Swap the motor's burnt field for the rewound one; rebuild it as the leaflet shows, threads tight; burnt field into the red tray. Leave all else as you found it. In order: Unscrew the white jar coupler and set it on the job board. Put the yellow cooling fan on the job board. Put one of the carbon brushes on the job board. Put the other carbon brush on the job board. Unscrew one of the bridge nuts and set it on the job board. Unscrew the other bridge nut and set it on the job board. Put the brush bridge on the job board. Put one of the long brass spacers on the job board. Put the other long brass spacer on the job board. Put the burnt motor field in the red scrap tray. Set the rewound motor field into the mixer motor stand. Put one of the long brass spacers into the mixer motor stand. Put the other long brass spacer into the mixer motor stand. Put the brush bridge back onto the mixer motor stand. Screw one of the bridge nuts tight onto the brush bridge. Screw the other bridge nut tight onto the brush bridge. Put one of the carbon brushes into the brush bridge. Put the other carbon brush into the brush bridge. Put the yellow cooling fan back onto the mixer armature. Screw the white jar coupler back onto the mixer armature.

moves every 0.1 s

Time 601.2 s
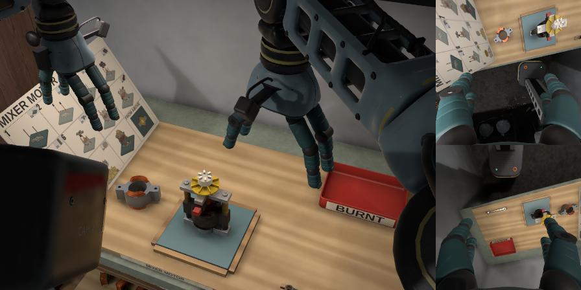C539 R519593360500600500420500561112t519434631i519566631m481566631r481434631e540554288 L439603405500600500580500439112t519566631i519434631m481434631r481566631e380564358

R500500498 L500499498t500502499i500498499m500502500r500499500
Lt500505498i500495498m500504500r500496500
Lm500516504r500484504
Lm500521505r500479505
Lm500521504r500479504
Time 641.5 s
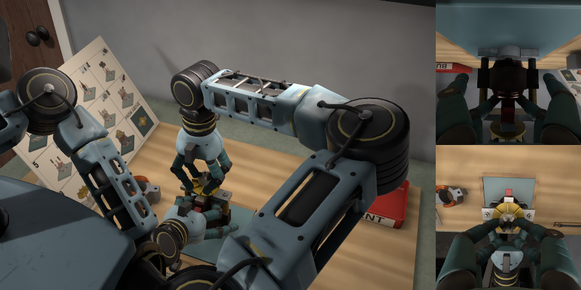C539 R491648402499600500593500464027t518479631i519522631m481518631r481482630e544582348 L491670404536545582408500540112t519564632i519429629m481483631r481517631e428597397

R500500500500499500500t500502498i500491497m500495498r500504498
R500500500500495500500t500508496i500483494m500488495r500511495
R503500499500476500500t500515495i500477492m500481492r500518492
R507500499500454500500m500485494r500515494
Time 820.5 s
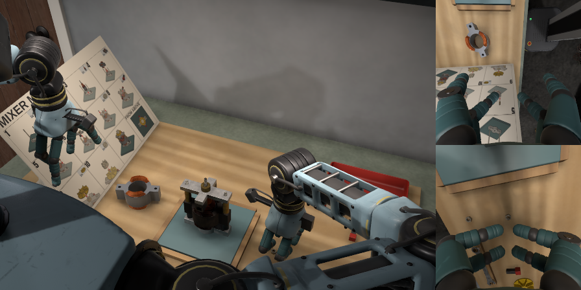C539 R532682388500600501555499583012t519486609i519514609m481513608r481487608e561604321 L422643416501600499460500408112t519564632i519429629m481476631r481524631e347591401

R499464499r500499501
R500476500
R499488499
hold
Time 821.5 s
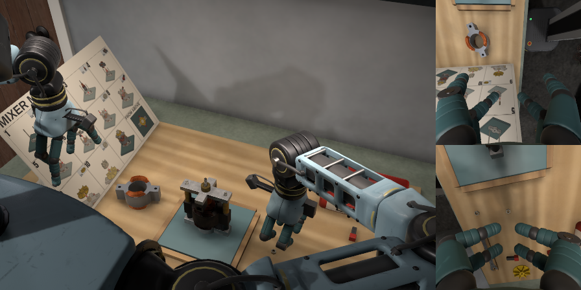C539 R532674388500600500555500583018t519483614i519517613m481516613r481483613e562601320 L422643416501600499460500408112t519564632i519429629m481476631r481524631e347591401

Rt500458519i500544520m500544520r500456519
Rt500464509i500540510m500540510r500460510
hold
Rt500489499i500513499m500513499r500487499
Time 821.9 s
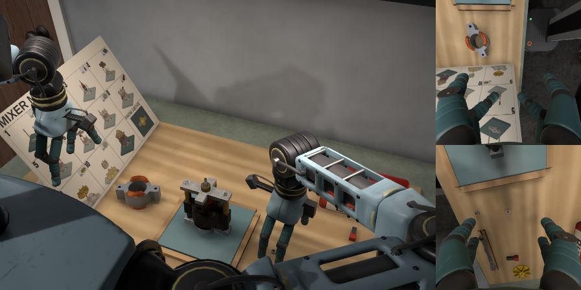C539 R532674388500600500555500583108t519438632i519562632m481563632r481437632e562601320 L422643416501600499460500408112t519564632i519429629m481476631r481524631e347591401

Rt500495499i500505499m500505499r500495499
hold
R499492499t500511500i500489500m500488500r500512500
R499479499
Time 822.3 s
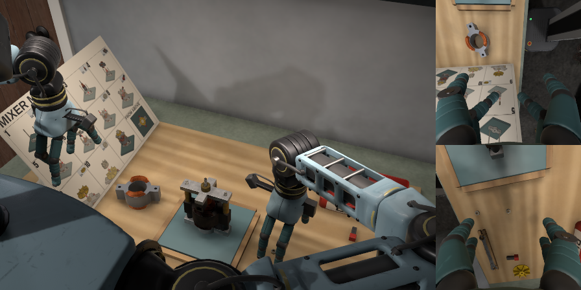C539 R532673388500600500555500583111t519437632i519564632m481564632r481436632e562601320 L422643416501600499460500408112t519564632i519429629m481476631r481524631e347591401

R500466499t500511499i500489499m500489499r500510499
R500457499t500510499i500490499m500490499r500509499
R499452499t500511499i500489499m500490499r500510499e500485498
R498450500t500512500i500488500m500488500r500511500e499484501
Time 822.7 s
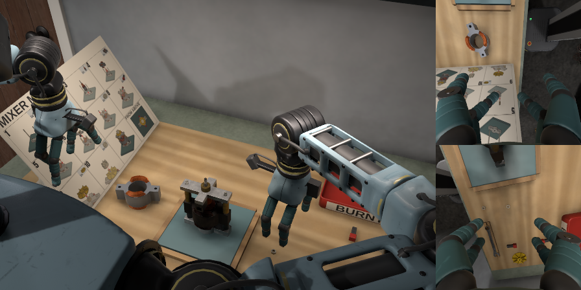C539 R532658388500600501555499583078t519454631i519548631m481548631r481452631e562597318 L422643416501600499460500408112t519564632i519429629m481476631r481524631e347591401

R489452504500499500500t500512500i500488500m500488500r500512500e497481507
R475457510499497500500t500513500i500487500m500488500r500512500e493484521
R459467518499495500500t500512500i500488500m500488500r500512500e487485536
R444480525499493500500t500510500i500488500m500488500r500512500e480488549
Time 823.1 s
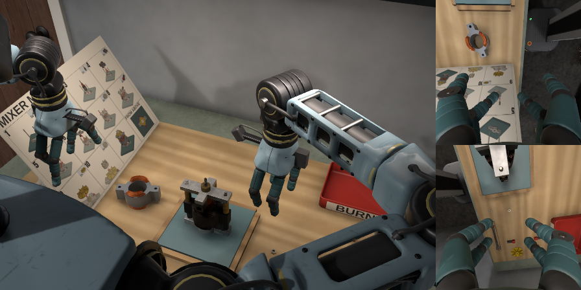C539 R525646391500600500553500585052t519468631i519535631m481536631r481463631e560592323 L422642416501600499460500408112t519564632i519429629m481476631r481524631e347591401

R435492529500492500500t500505500i500495500m500495500r500510500e475490553
R430497530500491501500t500503500i500495500m500495500r500505500
R433499528501492501500i500498500
R441500524501493501500t500506499i500491498m500491498r500507498
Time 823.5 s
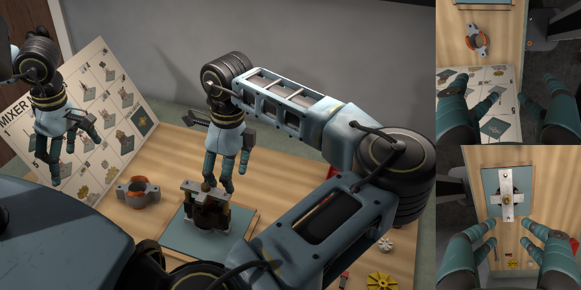C539 R501644403500600499544501590039t519473631i519528631m481528631r481472631e551589342 L422643416501600499460500408112t519564632i519429629m481476631r481524631e347591401

R456500517501495501500t500502499i500496499m500496499r500505499
R475500509t500507499i500489498m500490498r500512498
Rt500498501i500502501m500502501r500499501
Rt500497501
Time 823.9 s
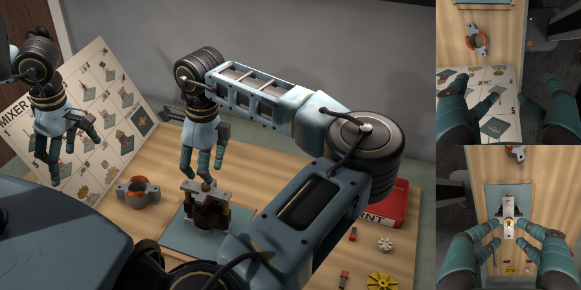C539 R492644407500600500540500591029t519477631i519522630m481522630r481479630e544588350 L422643416501600499460500408112t519564632i519429629m481476631r481524631e347591401

Rr500494501
hold
R500502499
R500511499
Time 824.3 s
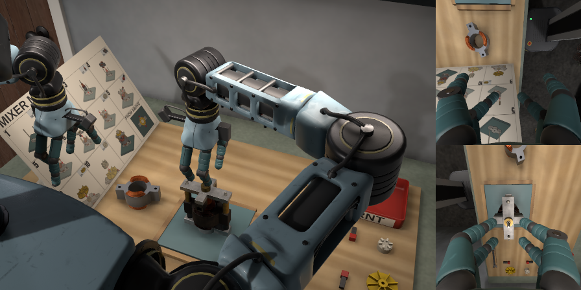C539 R492644407500600500540500591036t519474631i519526631m481526631r481474631e544589350 L422643416501600499460500408112t519564632i519429629m481476631r481524631e347591401

R500522499500499500500
R501529499
R501532499
R501528498
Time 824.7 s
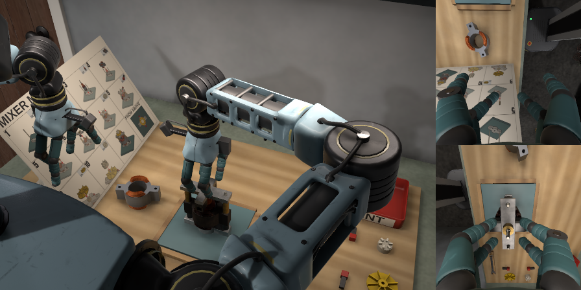C539 R492654407500600500540501592036t519474631i519526631m481526631r481474631e544592351 L422643416501600499460500408112t519564632i519429629m481476631r481524631e347591401

R500521498
R500512498
hold
R500502499
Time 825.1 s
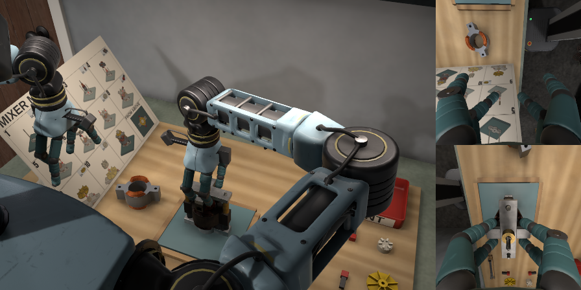C539 R492658407500600500540500592036t519474631i519526631m481526631r481474631e544595351 L422643416501600499460500408112t519564632i519429629m481476631r481524631e347591401

R500500499
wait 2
Rt500505500i500495500m500495500r500505500
hold
Rt500505500i500495500m500495500r500505500
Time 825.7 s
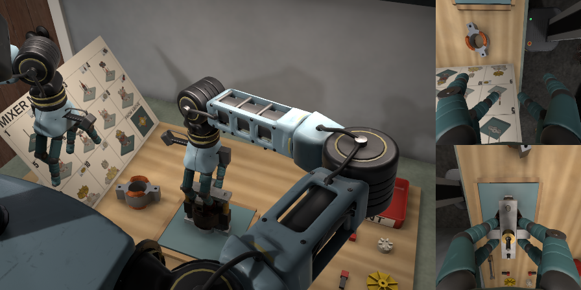C539 R492658407500600500540500592030t519478631i519523631m481523631r481477631e544595351 L422643416501600499460500408112t519564632i519429629m481476631r481524631e347591401

Rt500505500i500495500m500495500r500505500
Rt500505500i500495500m500495500r500505500
Rt500501500i500495500m500495500r500505500
Rt500504498i500494498m500494498r500505498
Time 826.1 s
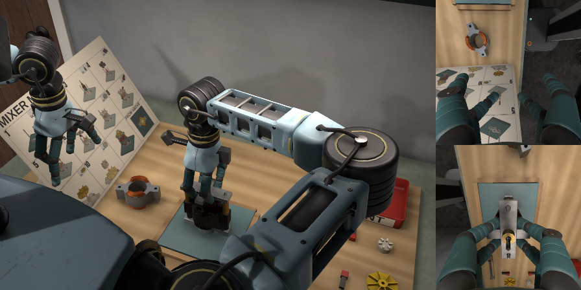C539 R492658407500600500540500592023t519480632i519520632m481520632r481480632e544595351 L422643416501600499460500408112t519564632i519429629m481476631r481524631e347591401

Rt500512495i500482493m500482493r500517493
Rt500520491i500472486m500472486r500528486
Rt500521491i500469484m500469484r500531484
R500498499
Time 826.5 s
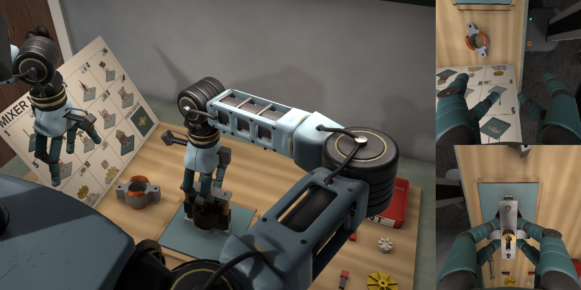C539 R492658407500600500540500592020t519482630i519518631m481518631r481482630e544595351 L422643416501600499460500408112t519564632i519429629m481476631r481524631e347591401

R500496499
R500488499
R500479499
R500471498
